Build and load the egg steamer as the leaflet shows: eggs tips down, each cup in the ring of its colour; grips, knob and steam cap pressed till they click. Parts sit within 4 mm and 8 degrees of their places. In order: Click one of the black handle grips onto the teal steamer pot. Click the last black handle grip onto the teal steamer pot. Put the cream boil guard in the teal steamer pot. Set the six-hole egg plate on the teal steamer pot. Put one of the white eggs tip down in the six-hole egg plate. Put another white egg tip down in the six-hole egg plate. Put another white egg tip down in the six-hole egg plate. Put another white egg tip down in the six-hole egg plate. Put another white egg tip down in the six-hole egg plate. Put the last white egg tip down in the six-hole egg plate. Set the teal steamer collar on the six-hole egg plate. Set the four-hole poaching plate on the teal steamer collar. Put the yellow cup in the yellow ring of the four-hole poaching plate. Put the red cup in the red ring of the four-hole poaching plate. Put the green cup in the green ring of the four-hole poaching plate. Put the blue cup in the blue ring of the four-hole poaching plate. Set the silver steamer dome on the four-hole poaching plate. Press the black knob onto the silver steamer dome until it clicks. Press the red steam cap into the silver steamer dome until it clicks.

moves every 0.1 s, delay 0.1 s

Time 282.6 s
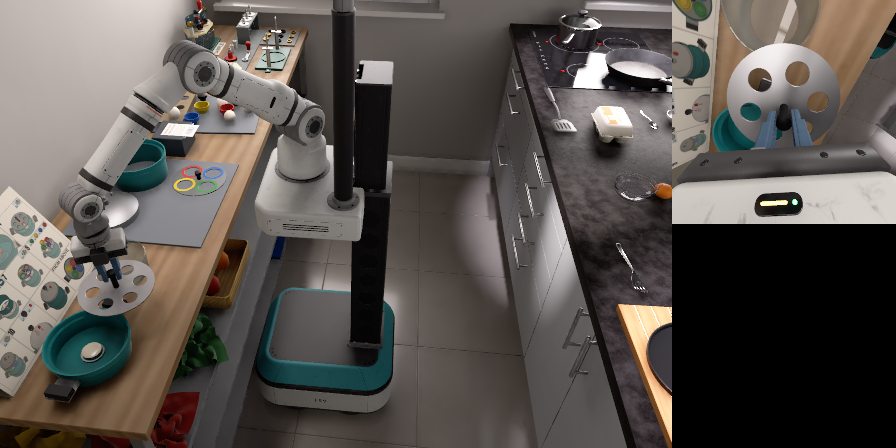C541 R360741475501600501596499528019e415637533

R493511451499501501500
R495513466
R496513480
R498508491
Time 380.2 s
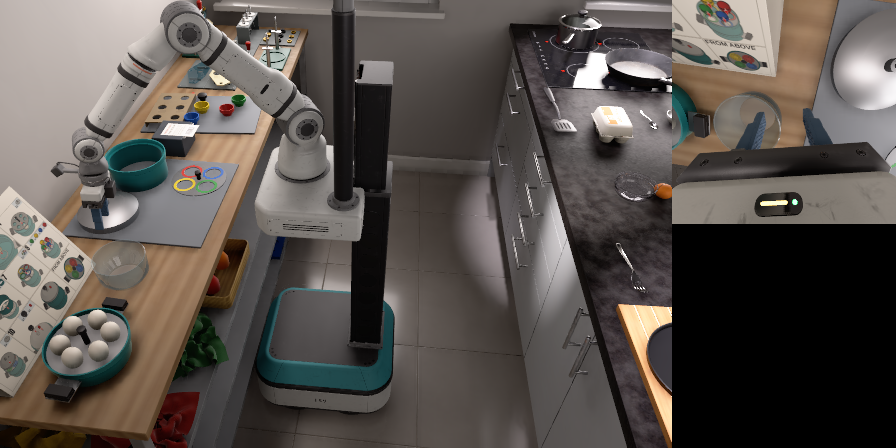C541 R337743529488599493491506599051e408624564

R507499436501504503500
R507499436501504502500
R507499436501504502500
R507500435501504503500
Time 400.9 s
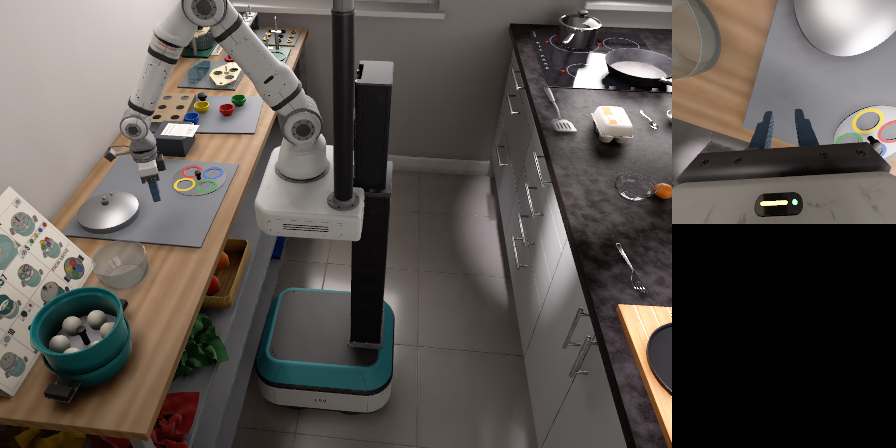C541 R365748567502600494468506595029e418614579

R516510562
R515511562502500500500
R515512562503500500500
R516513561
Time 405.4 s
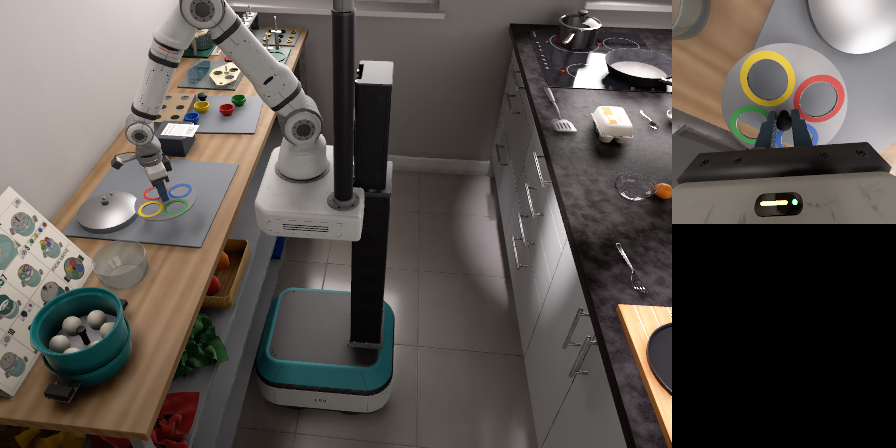C541 R367748561506600502451501587019e418616573

R486482437501502499500
R486483437501503499500
R486483437501503499500
R486484437501504500500
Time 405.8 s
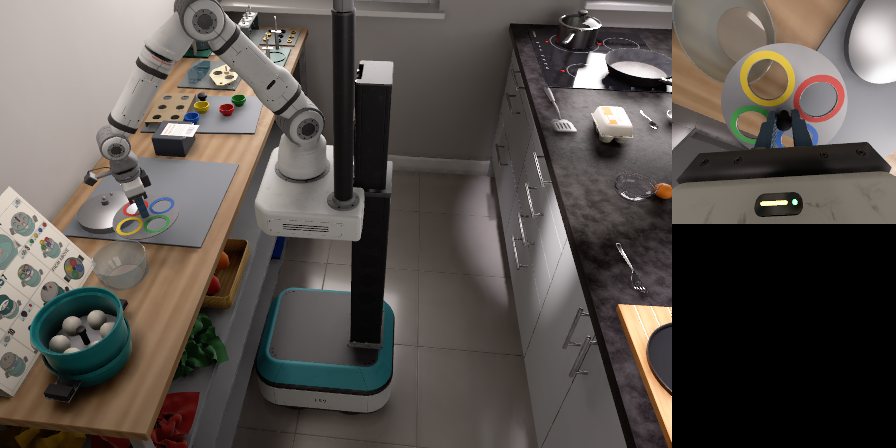C541 R361741533508600504454500589019e417620561

R486484437500505501500
R486485437500505501500
R486486437500505502500
R486488437500506502500
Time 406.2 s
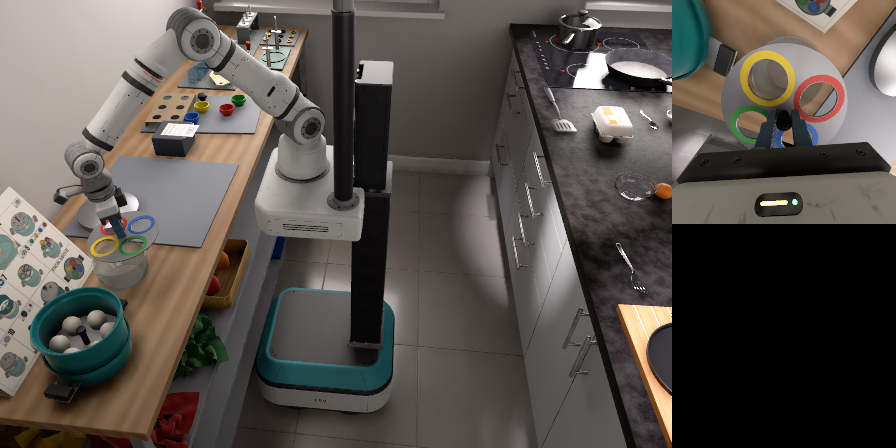C541 R356734509507600505459498591019e415625551

R486489436499506503500
R485492435498505503500
R485495436497505504500
R486501441496504504500
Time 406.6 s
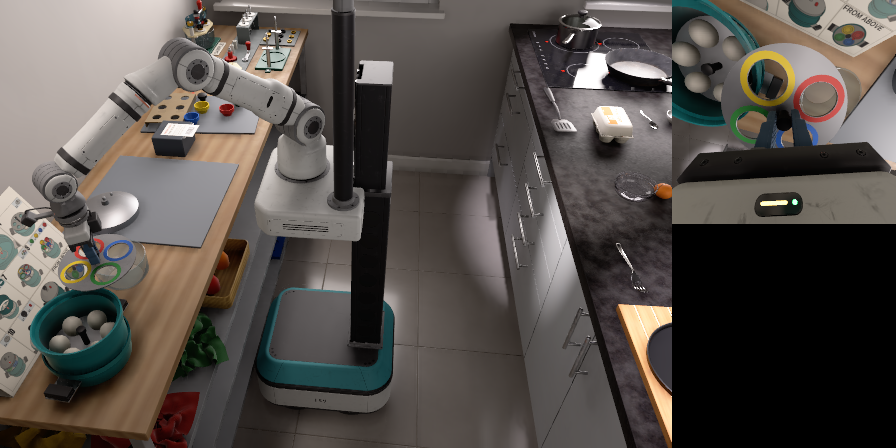C541 R350730481504600504467497594019e411637537

R488506450496503503500
R492511466498502502500
R496514482499502501500
R498509493
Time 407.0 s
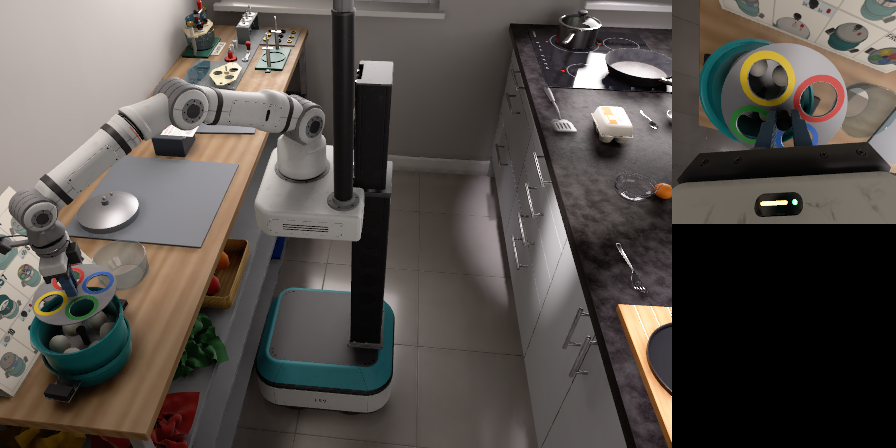C541 R346732459501600500472500596019e408653525

hold
hold
R500500501
hold
hold
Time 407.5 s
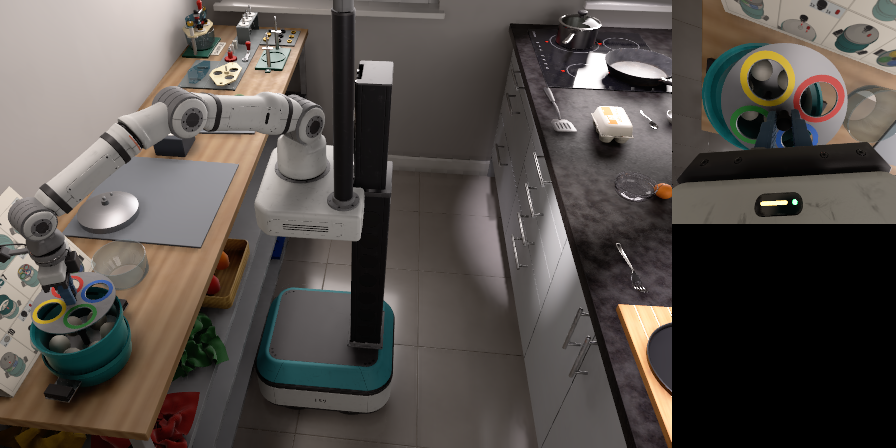C541 R345735457500600500473500596019e407656524

R503503493
R505508485500500499500
R506513481499500499500
R506515482
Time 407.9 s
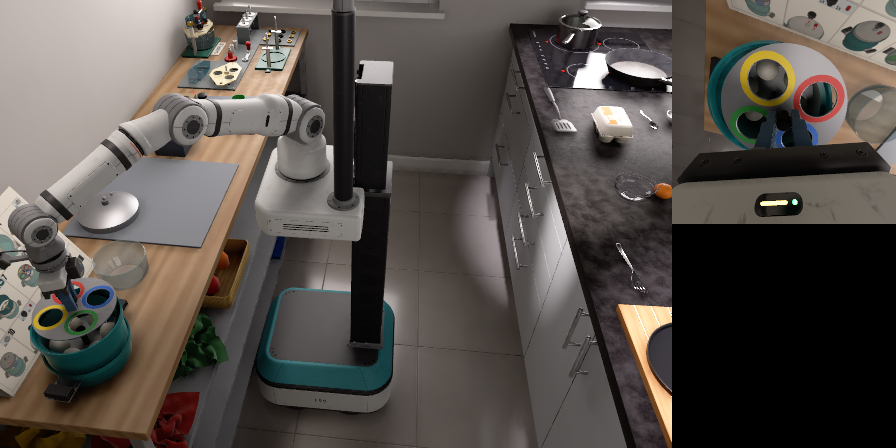C541 R347737453501600500473501596019e407660522

R504514490
R501512496
R500508499
hold
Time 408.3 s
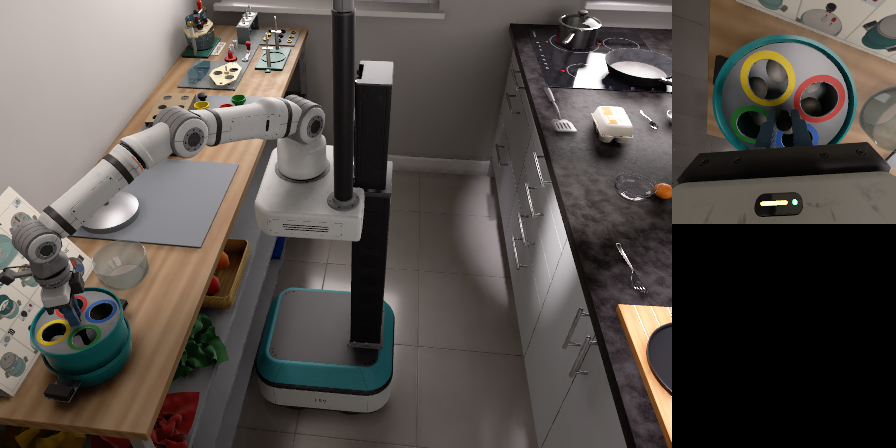C541 R348743449501600498473502596019e407666519

hold
hold
R500501500500500500510
R500501500500500500509
hold
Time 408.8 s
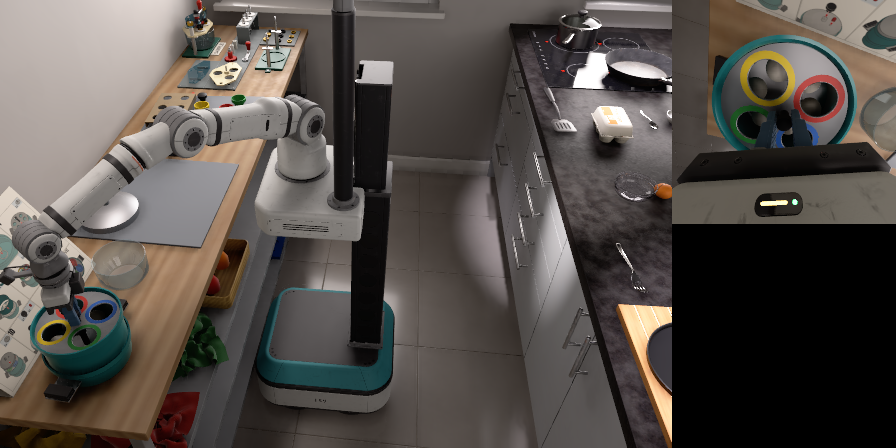C541 R348743449501600498473502596027e407666519

hold
hold
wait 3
R500489501500500500538
R500476503
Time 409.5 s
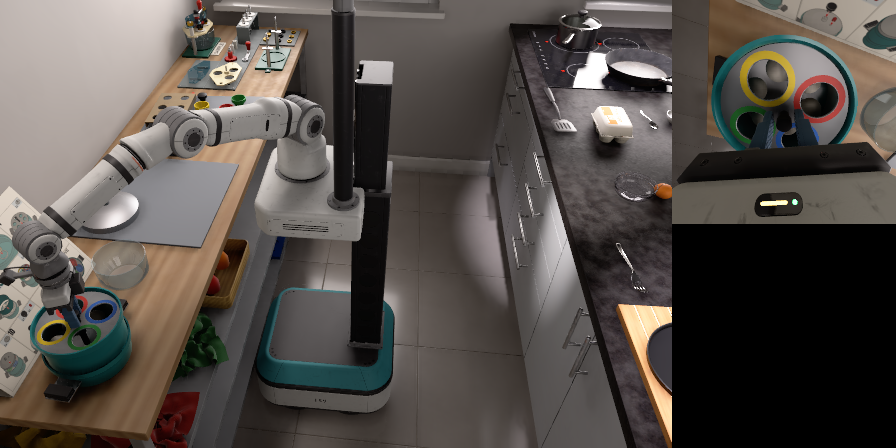C541 R348743449501600498473502596028e407666519

R501464514500499500500
R502460528
R502466545500498500500
R503477557500498501500
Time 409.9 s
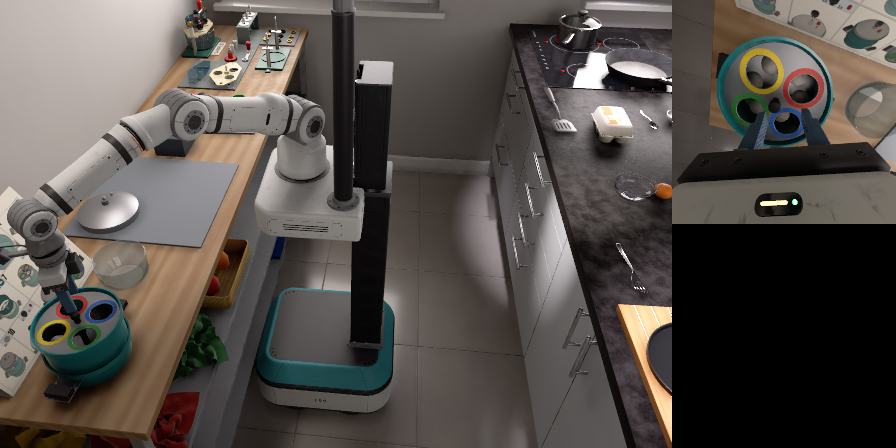C541 R348730455501600498472502596051e409654524

R504486563500498501500
R505492565500498501500
R505496565500498500500
R505499565501498500500
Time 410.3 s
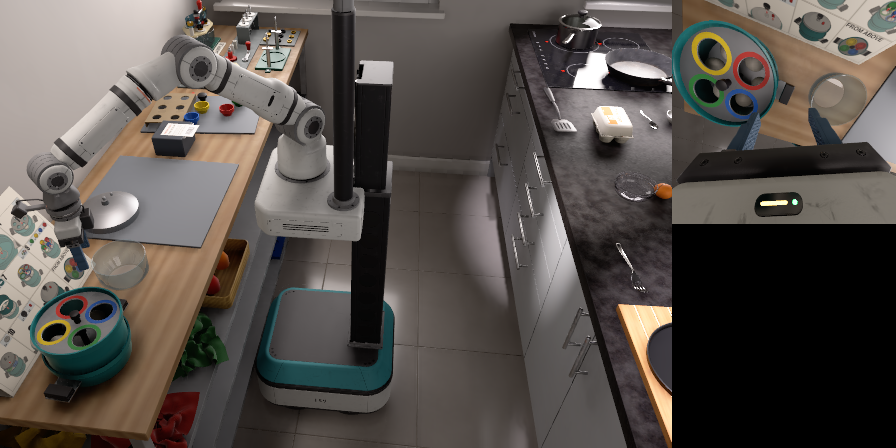C541 R349723482499600498469502595066e415631541

R505501565501498501500
R505502564500497501500
R505503564500497501500
R504505564
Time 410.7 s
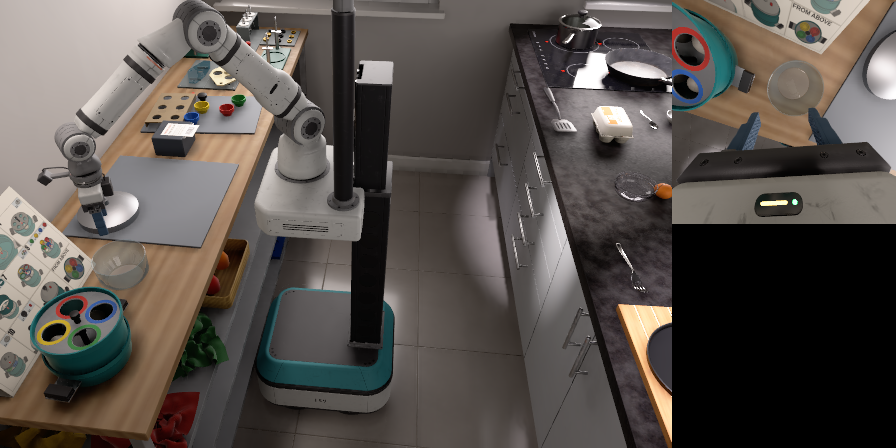C541 R351723510498600497466502594066e420619557

R504506564501498501500
R504506564500497501500
R505506564500497501500
R505507564500497501500
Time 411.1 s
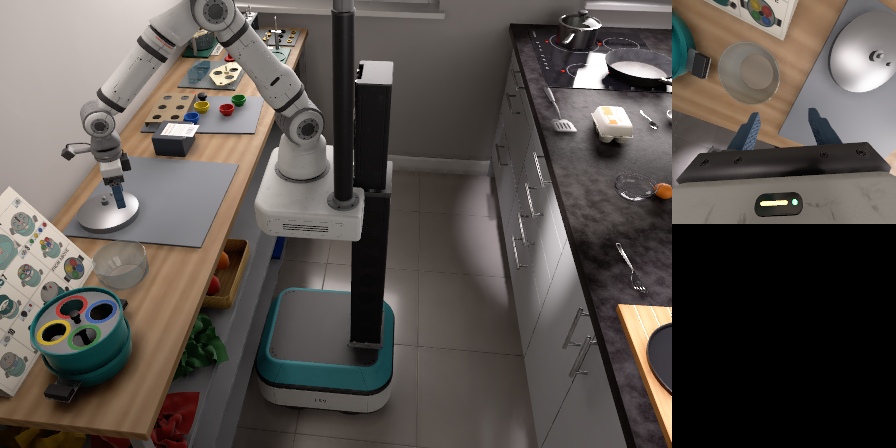C541 R353726542496600496462502592066e425611573

R504508564500497501500
R504508564500497501500
R504508563500497501500
R504509563501497501500
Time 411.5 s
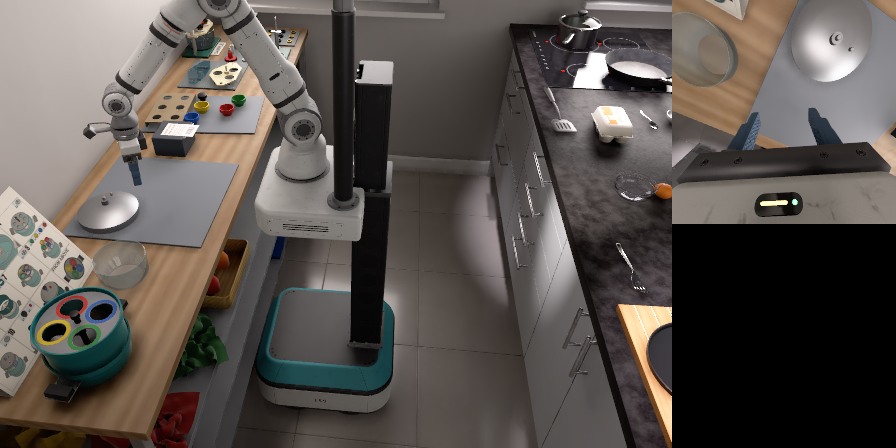C541 R354729567495600495458502591066e427609582

R504509563501497501500
R504510563500497501500
R503510564500498501500
R503510564500498501500
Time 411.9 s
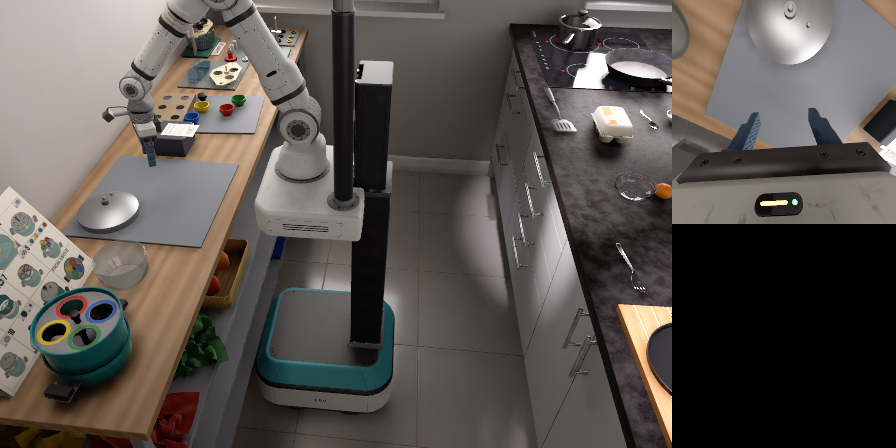C541 R356734598493600495454501589066e426610596

R503510563500497501500
R503511563500497501500
R503511564500497502500
R503511564500497502500
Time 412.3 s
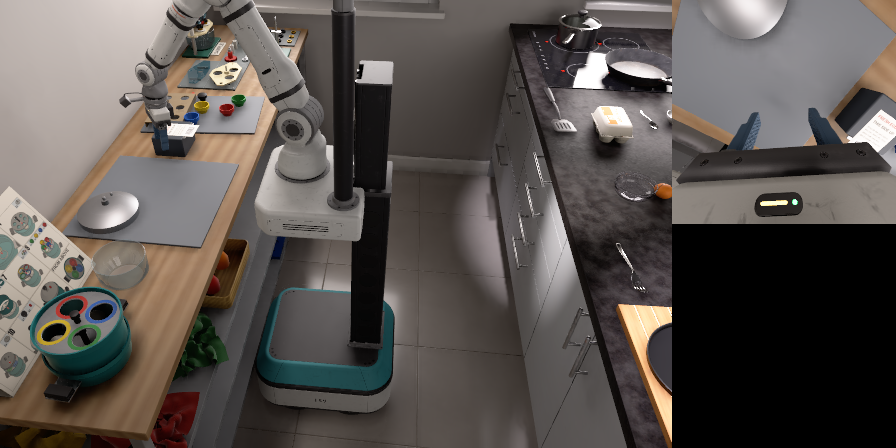C541 R358737622492599494450501587066e424612605

R503511564500498501500
R503512564500498501500
R503512564500497501500
R503511564500497501500
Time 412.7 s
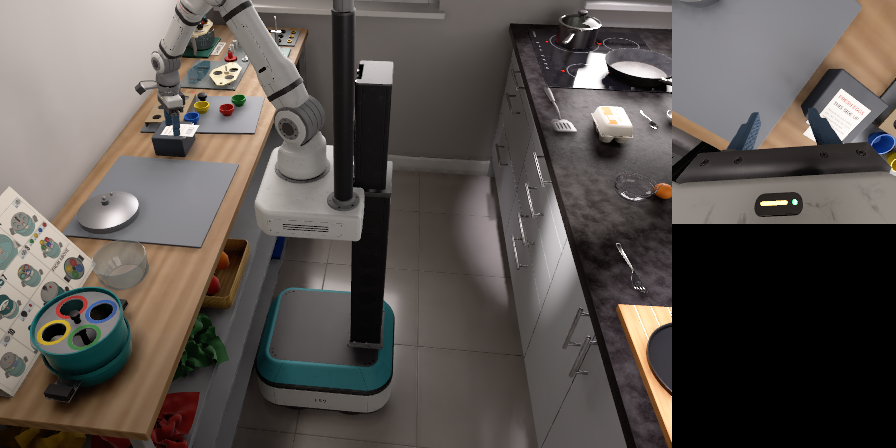C541 R359742650490599493447501585066e421618620

R503511563500498501500
R503512563500498501500
R503513563500498501500
R503512564500498501500
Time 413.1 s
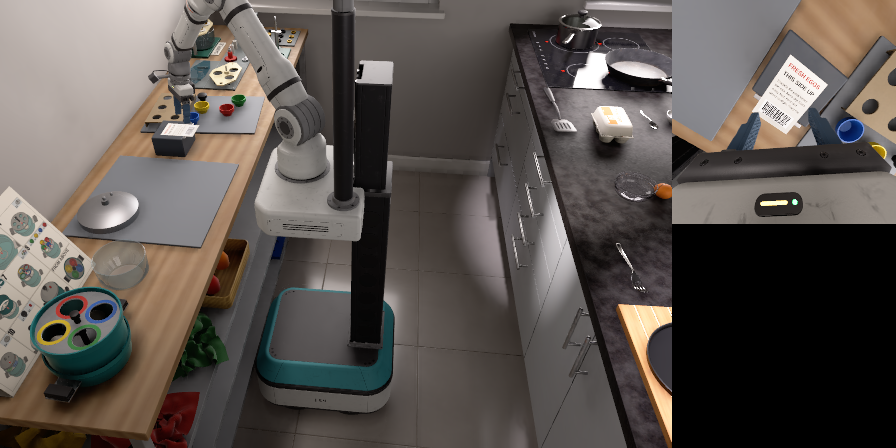C541 R361748682488599491443501582066e418630641

R504512564500498501500
R504512563500498501500
R503513563500498501500
R503513562500498501500
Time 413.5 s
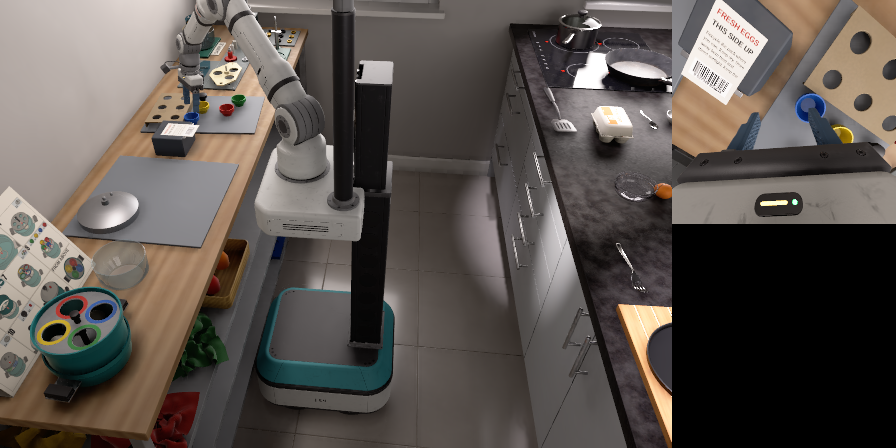C541 R363753706487599490441501581066e418641653

R503513556
R502513548501499501500
R501513533
R500513518
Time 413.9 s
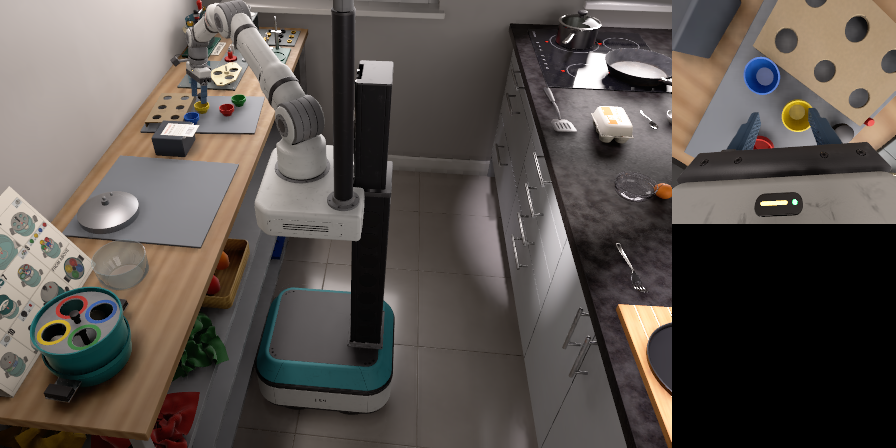C541 R364758731487599489439500579066e418661667

R499508507500500500500
hold
hold
hold
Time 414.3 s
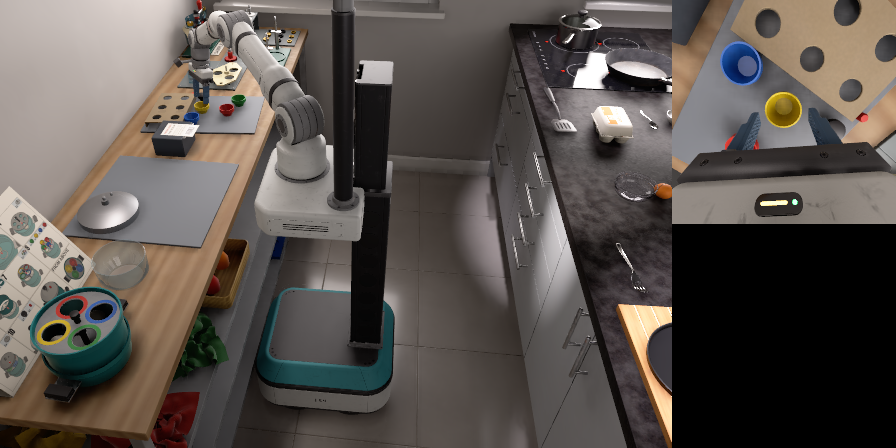C541 R364762736487598489438500579066e418668670

hold
hold
R499500499
hold
hold
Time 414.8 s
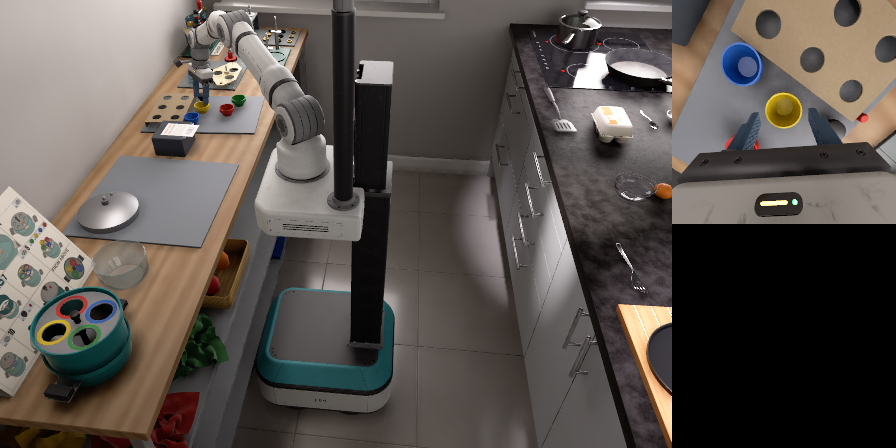C541 R364762735487599489438500579066e418668670

hold
R500506500
R500513500
R499516499
R499513499
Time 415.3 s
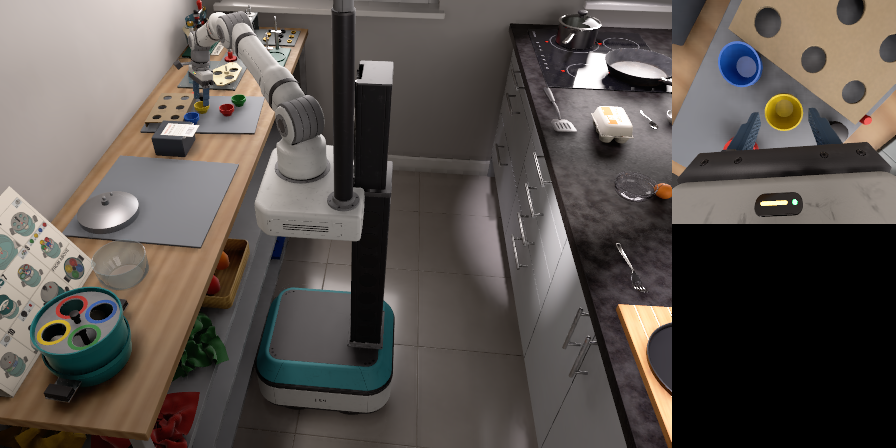C541 R364765735487598489438500579066e418669670

R499507499
R500503499
R500500500
hold
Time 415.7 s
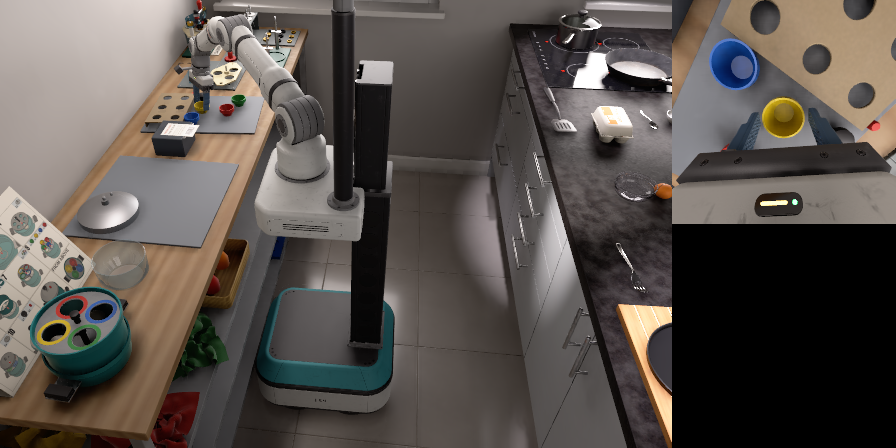C541 R363769735487598489438500579066e417671671

R500499500500500500487
hold
R500500500
hold
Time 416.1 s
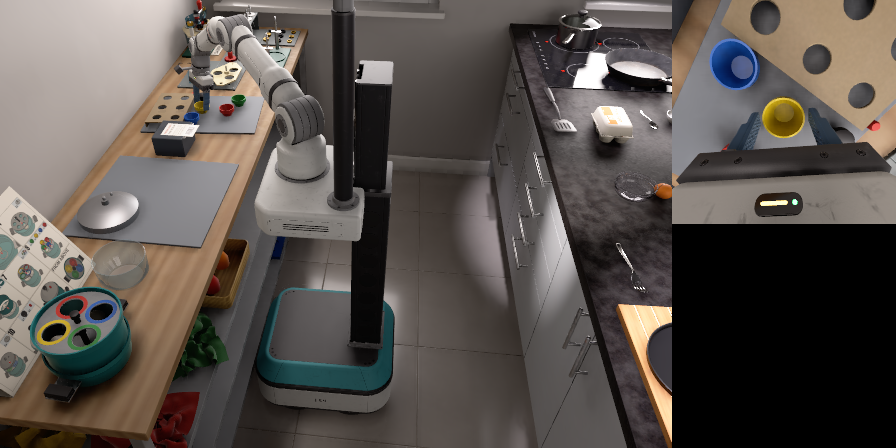C541 R363769735487599489438500579058e417671671

hold
hold
R500500500500500500496
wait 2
R500489499
R500476496
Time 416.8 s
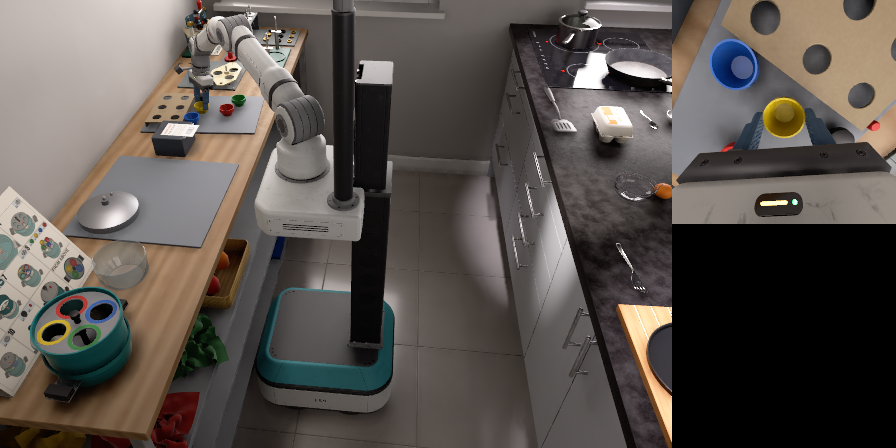C541 R363767735487598489438500579056e417670670

R499463484
R498458469
R496459455
R495465446
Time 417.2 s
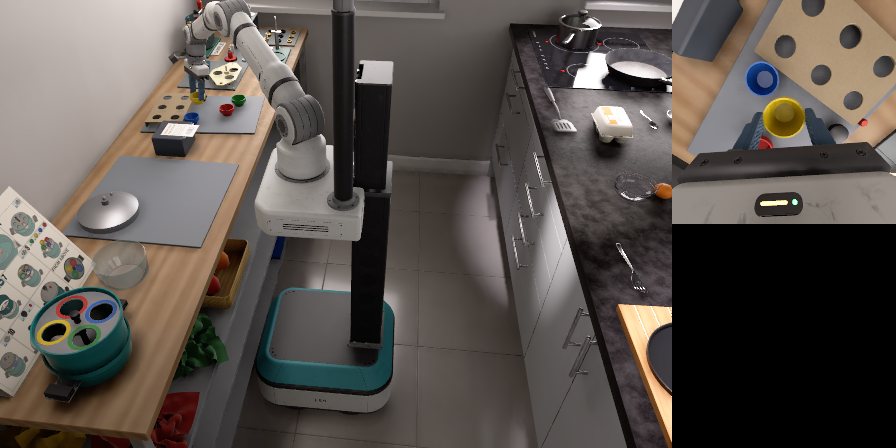C541 R362753726486599490439500579056e418657665

R495472440
R495477437
R494480436500499500500
R494482436
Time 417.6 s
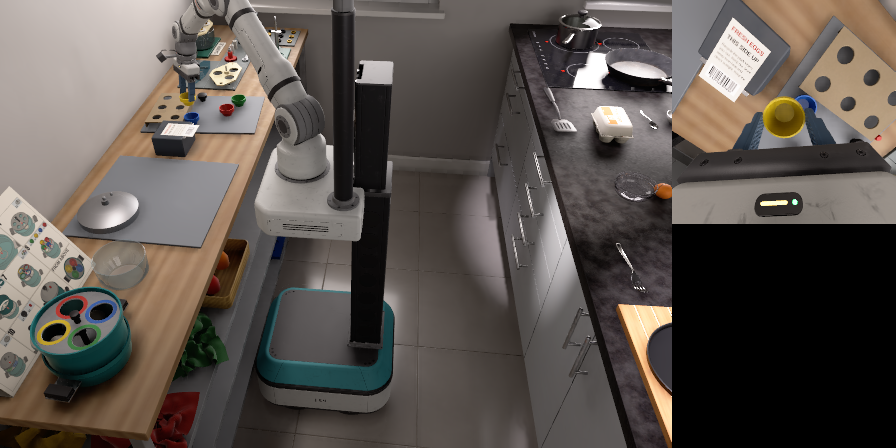C541 R360740696486599490438499579056e420631644

R494484436
R494486435
R494487435
R494488435
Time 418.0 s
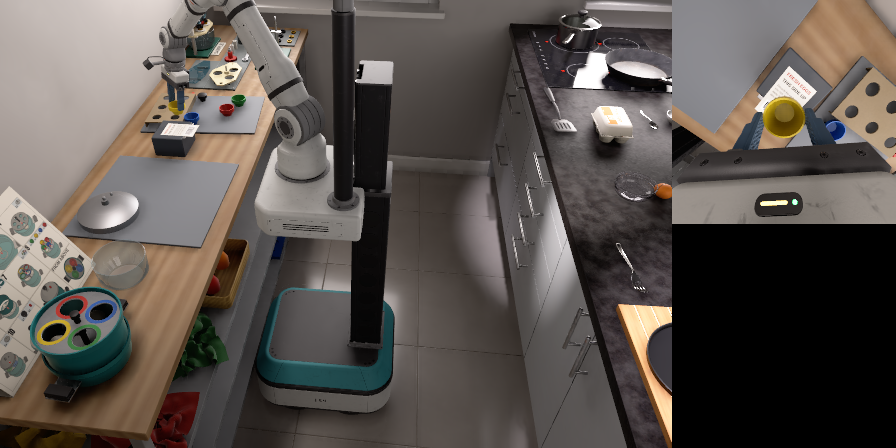C541 R357734667486599490438499579056e423619627

R494489435
R494489435
R494490434
R494491435
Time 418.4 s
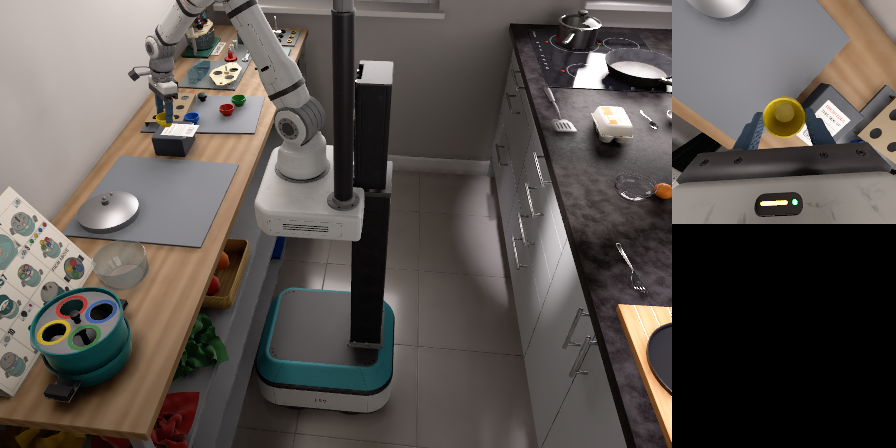C541 R355729642486599490438499579056e426613615

R494491435
R493492435499499500500
R493493434
R493493434
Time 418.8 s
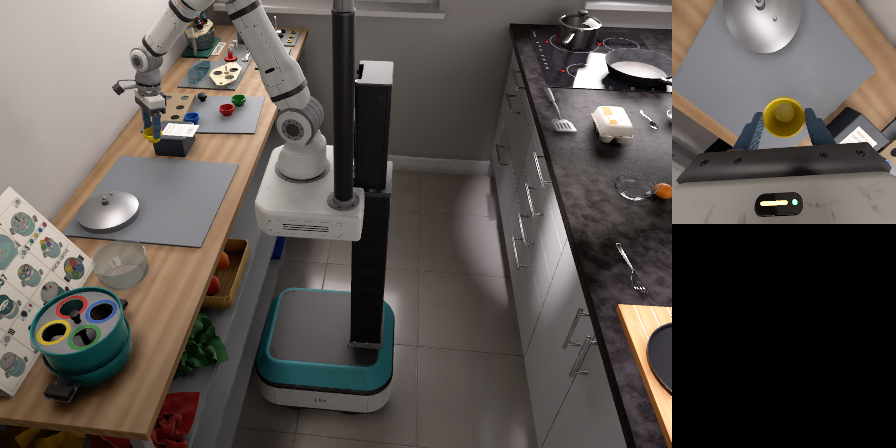C541 R353726613487599490438500578056e429609602

R493493434
R493493434
R493494434
R492495434
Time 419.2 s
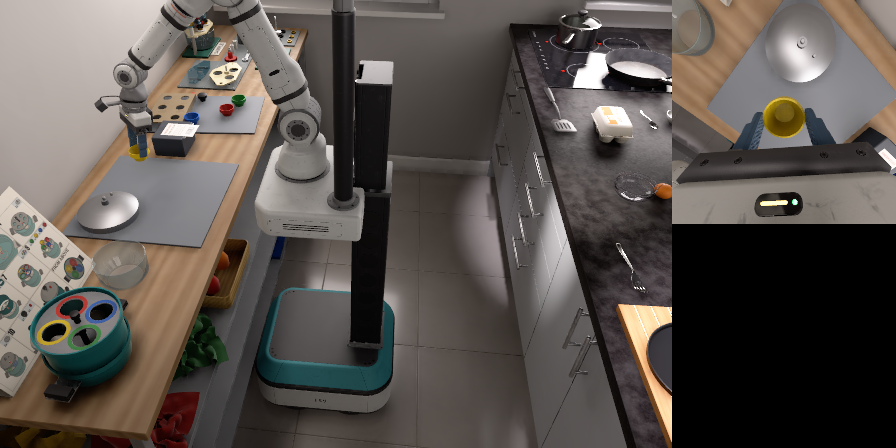C541 R350723581487599489437500578056e431607589

R492496434
R492496434
R492496433
R492496433500499500500
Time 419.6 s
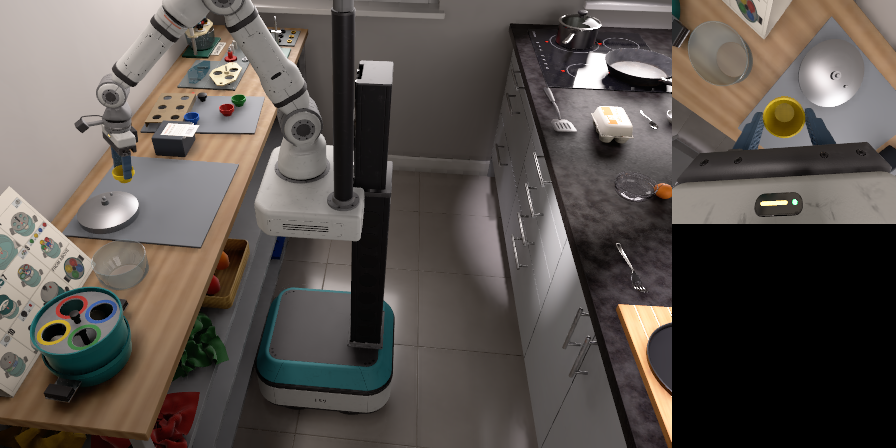C541 R348721552487599489437500578056e428609578

R492497433
R492498433
R492498433
R493499433499500501500
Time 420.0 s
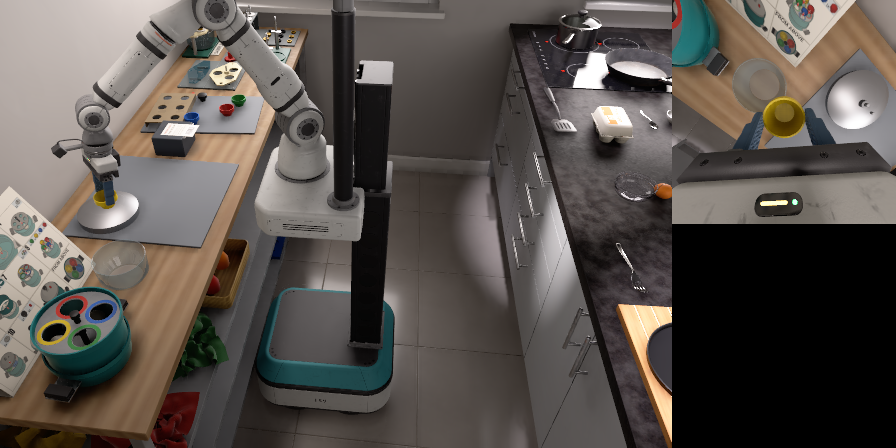C541 R345720526487599490437500578056e424613569

R493500434
R493500434
R492501434
R492502433
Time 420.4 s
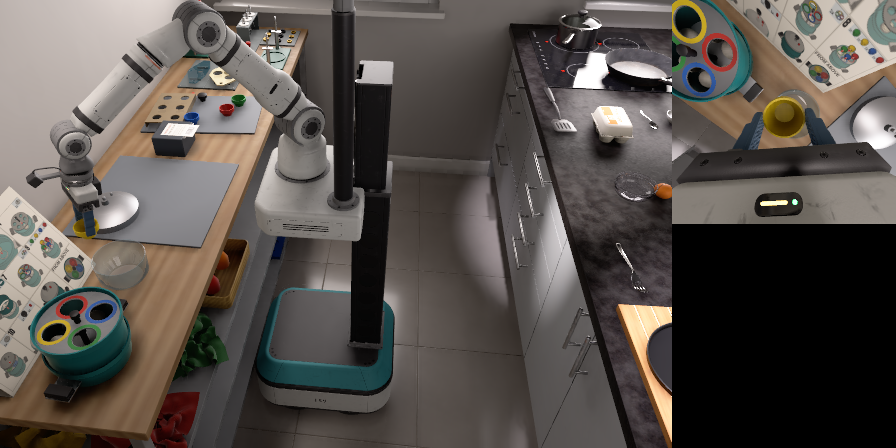C541 R343720497487599489437500578056e419621555

R493503433
R494505434
R493508434
R493511436
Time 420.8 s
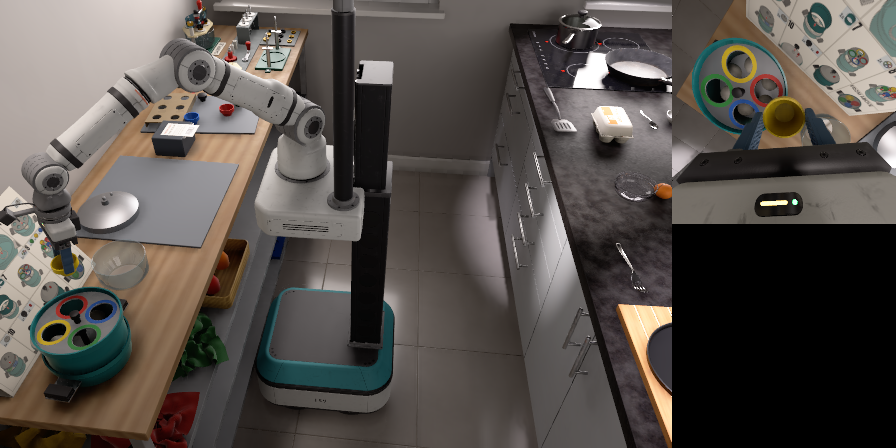C541 R340722464487599489437500578056e411641533

R494515442
R495518451
R496519468
R498518484
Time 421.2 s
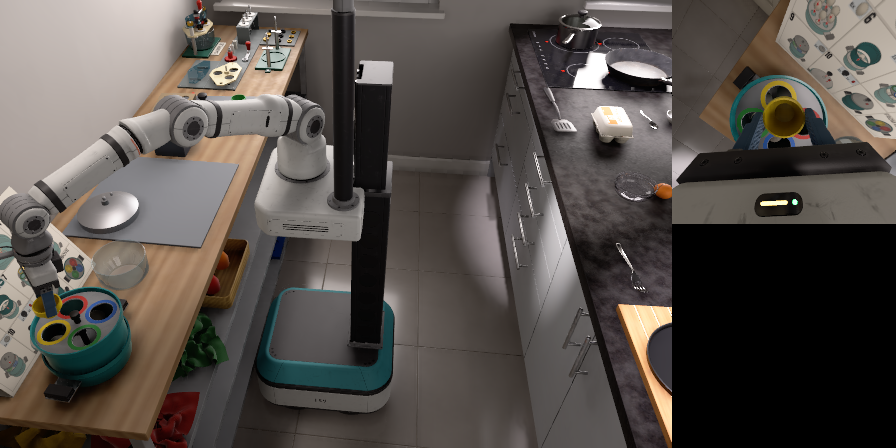C541 R338729444487599489437500577056e407660521

R499510495
hold
R500500500
hold
R500501500
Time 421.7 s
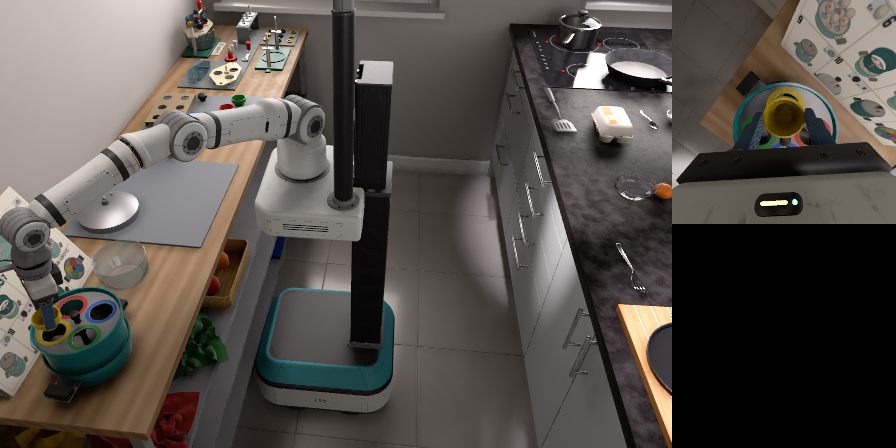C541 R338732442487598488437501577056e406668518

R499507500
R499514500499500500500
R499519501
R499520501
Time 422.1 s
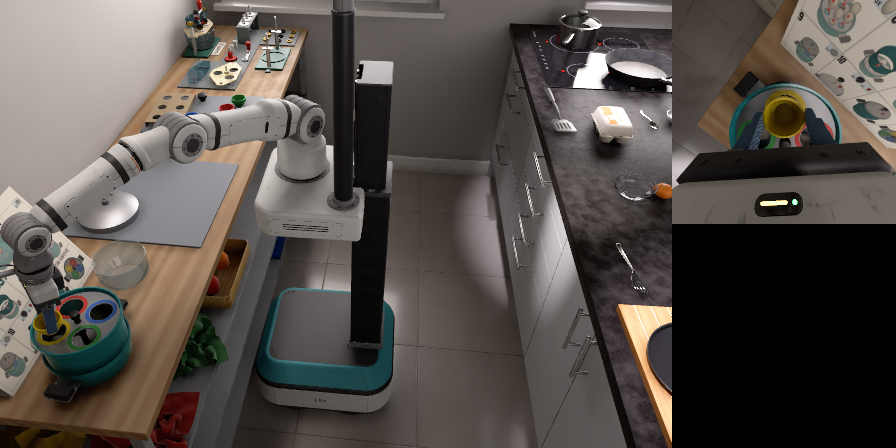C541 R337738442487598488437501577056e406669518

R500518500
R500512500
R500506500
hold
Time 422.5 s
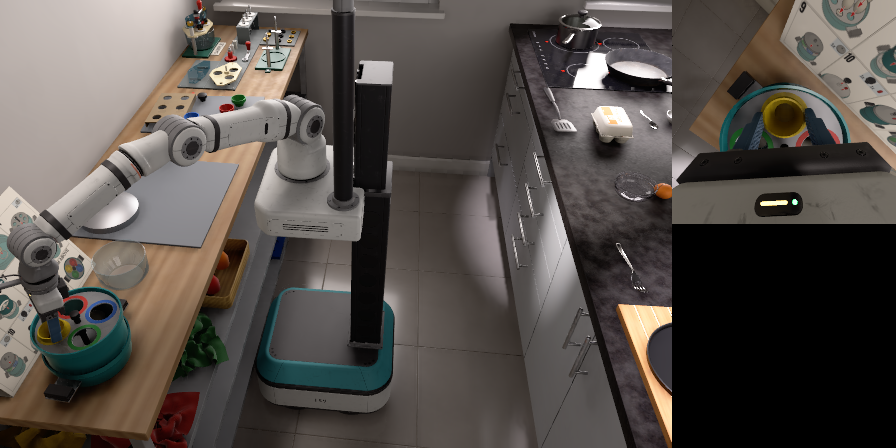C541 R337744442487598488437501577056e405671518

hold
R500501500500500500510
R500501500500500500509
hold
R500500500
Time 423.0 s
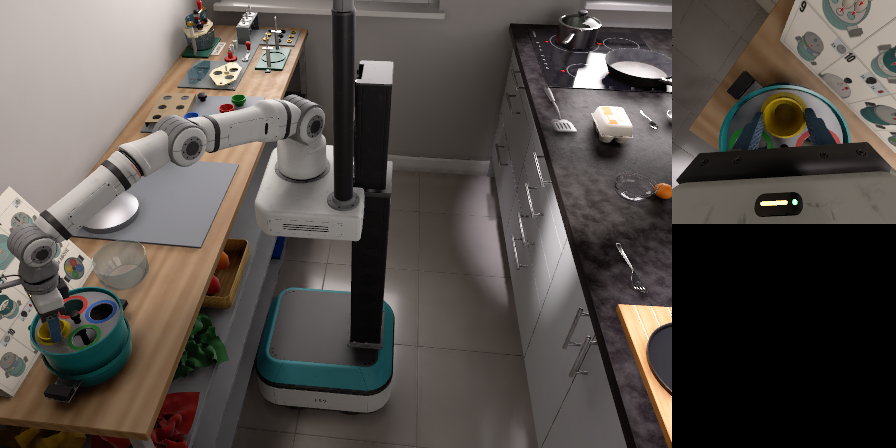C541 R337744442487598487437502577065e405671518

R501493502
R503482504
R506475517500499500500
R509473536500498499500
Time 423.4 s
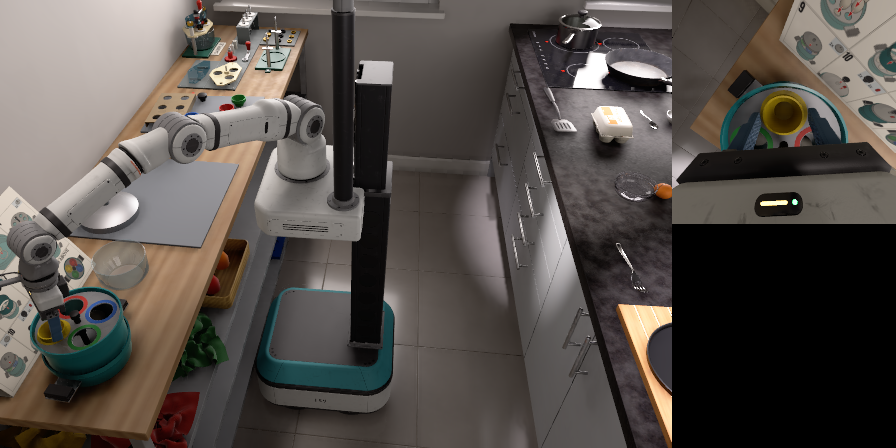C541 R338739443487598487436501577065e407663520

R511476553500498499500
R512484562501498499500
R513492565501497499500
R513496566501497499500
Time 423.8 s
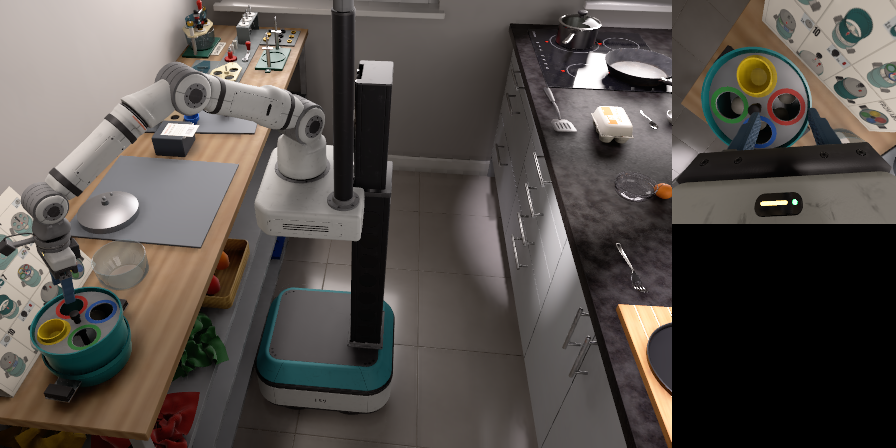C541 R342731463488598487434502576065e411642532

R513498567502497499500
R513500567502497499500
R513502567502497498500
R513503567501497498500
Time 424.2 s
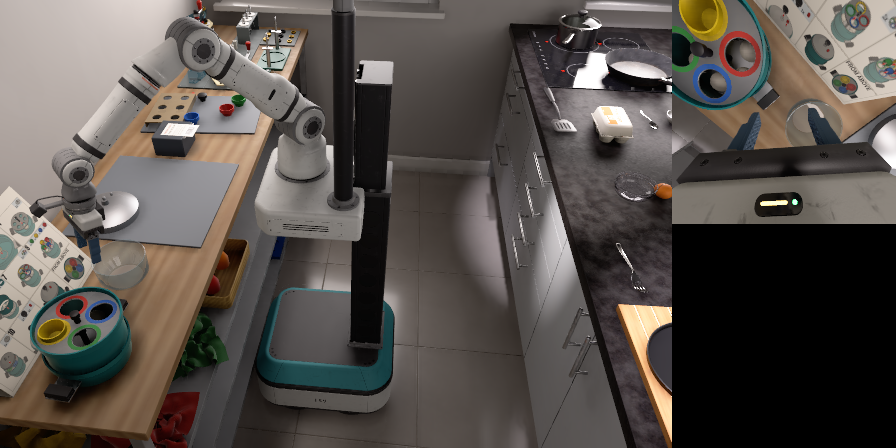C541 R347730492489599488431501572065e416625549

R512504566501496499500
R512504566502496499500
R512505566502497499500
R512506566502497499500
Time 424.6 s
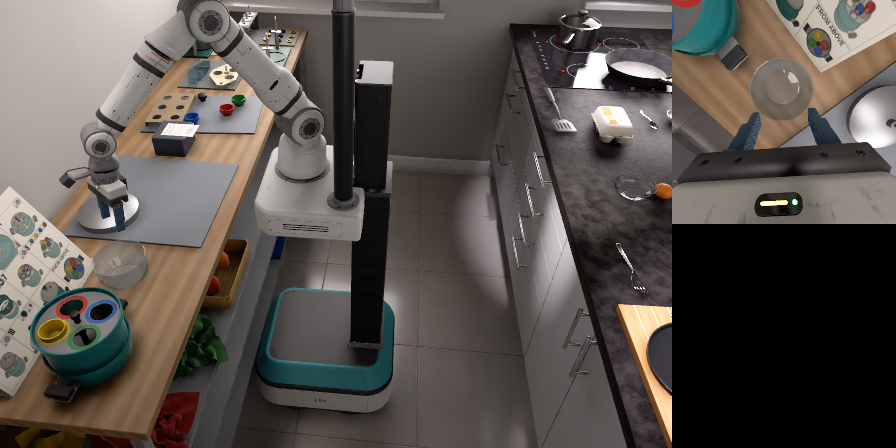C541 R353732525491599489427501568065e422615567

R512506566502496498500
R512506565502496498500
R512506566502496499500
R512507566501496499500
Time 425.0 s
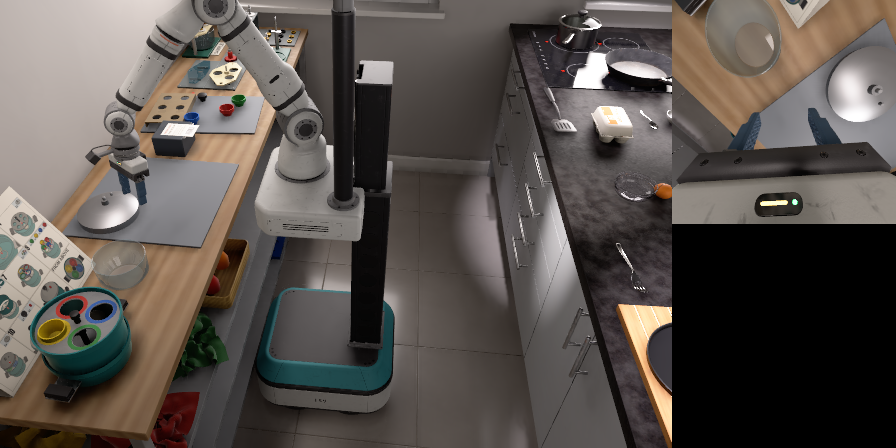C541 R357734550494599490424501565065e425611576

R512507566501496499500
R511508565502496499500
R511508565502497499500
R511508566502497499500
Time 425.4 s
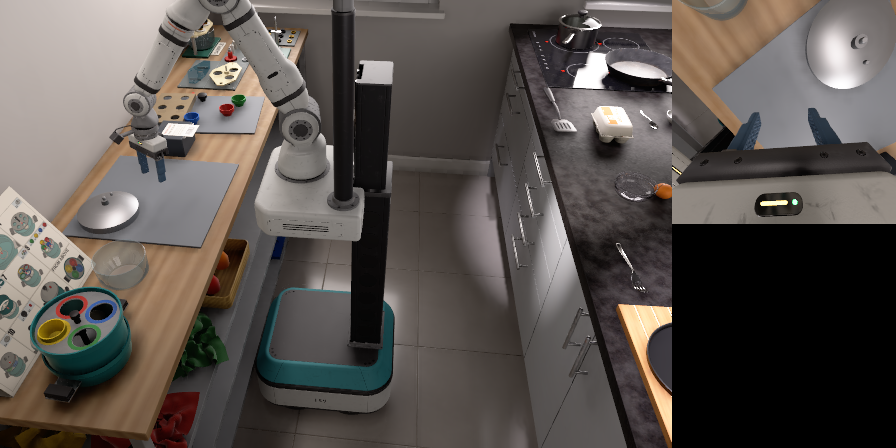C541 R362738579495599491420501560065e427609588

R511508566502496499500
R511508566502496499500
R510508566502496499500
R510509566502496499500
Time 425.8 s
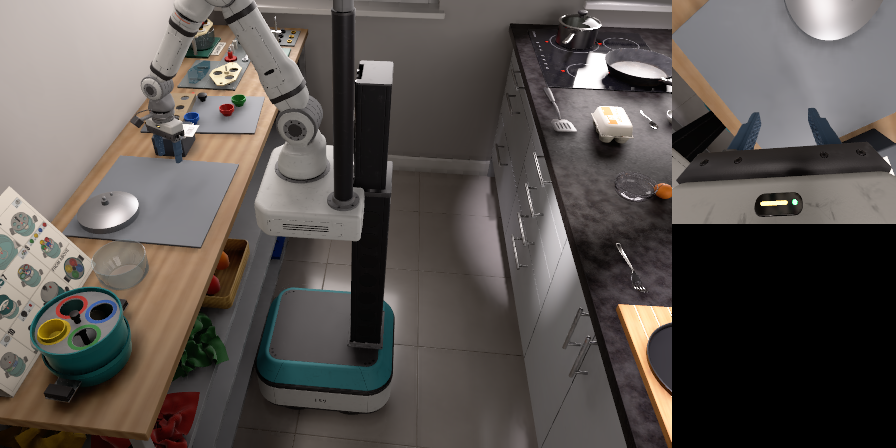C541 R367741608496600493417501555065e426610599

R511510567502496499500
R511509567502497499500
R510509567502497499500
R510510567502496500500
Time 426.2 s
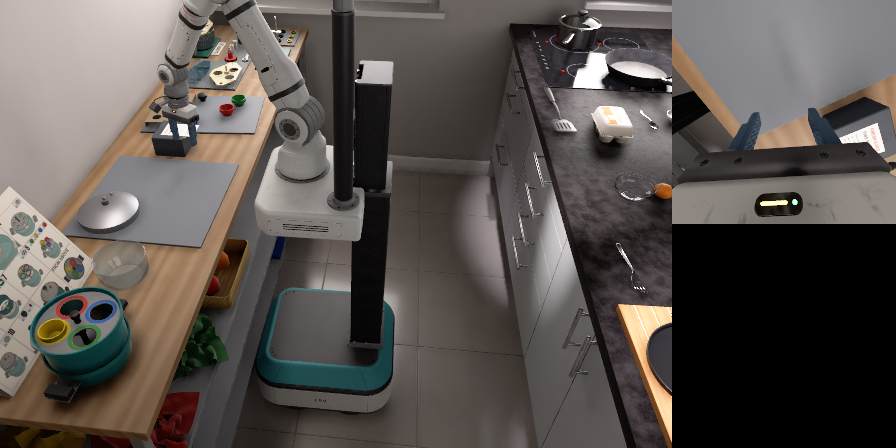C541 R372745637498600494414501551065e425613613

R510510567502496500500
R510510567502497499500
R510510567502497499500
R510510567502497499500
